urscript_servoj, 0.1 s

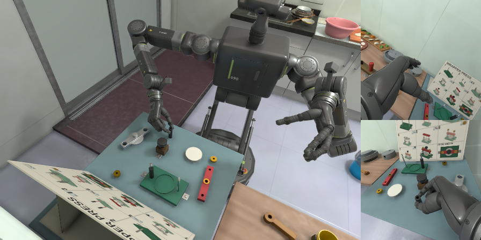R joints 59 94 -72 134 49 -17 90, 413 -244 830, 13 71 -69, 98 -18 0, 6, tips 15 30 124, 16 57 126, 6 44 74, -10 40 65, -21 39 59. L joints 62 35 -16 131 36 -89 101, 533 157 1095, 55 -73 -40, -82 -57 -9, 96, tips 15 12 123, 21 -106 124, 4 -106 125, -13 -107 122, -28 -104 102. Torso joints 178. Camera 998 -26 1515, -68 -20 -71, -34 94 6
servoj([1.0264, 1.6415, -1.2595, 2.3351, 0.8592, -0.3051, 1.5756]) # right
rq_move(240) # right
set_thumb([0.015, 0.030, 0.124]) # right
set_index([0.016, 0.057, 0.126]) # right
set_middle([0.006, 0.044, 0.074]) # right
set_ring([-0.010, 0.040, 0.065]) # right
set_little([-0.021, 0.039, 0.059]) # right
servoj([1.0884, 0.6156, -0.2812, 2.2891, 0.6355, -1.5553, 1.7713]) # left
rq_move(0) # left
set_thumb([0.015, 0.012, 0.123]) # left
set_index([0.021, -0.106, 0.124]) # left
set_middle([0.004, -0.106, 0.125]) # left
set_ring([-0.013, -0.107, 0.122]) # left
set_little([-0.028, -0.104, 0.102]) # left
set_torso([0.178])

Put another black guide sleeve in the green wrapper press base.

rq_move(255) # right
set_thumb([0.016, 0.045, 0.120]) # right
set_index([0.018, 0.044, 0.120]) # right
set_middle([0.006, 0.044, 0.071]) # right
set_ring([-0.010, 0.040, 0.063]) # right
set_little([-0.020, 0.039, 0.056]) # right
